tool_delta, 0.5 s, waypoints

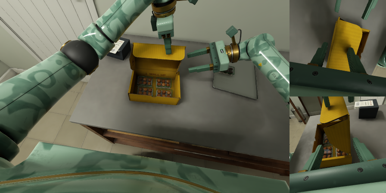R 191 362 364, -91 41 10, 9 -5 99, 69. L 91 306 393, 26 97 -2, -10 1 -100, 47. Base. Head 8 61. Camera 535, 0 87 49, 100 0 0

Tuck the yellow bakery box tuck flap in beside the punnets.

R460440503504424504486 L499499502500500500499 B500500500
